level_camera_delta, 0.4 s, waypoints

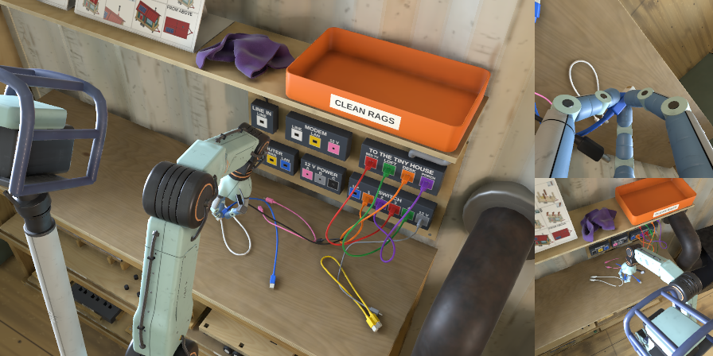R -120 1058 956, -31 95 -1, -92 -29 26, 8, tips 0 -14 146, 8 5 144, -11 7 146. Base. Camera 1298, 0 70 72, 100 0 0

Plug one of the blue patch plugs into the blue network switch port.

R501419499540526492492t500511494i489494493m514491491 B500500500
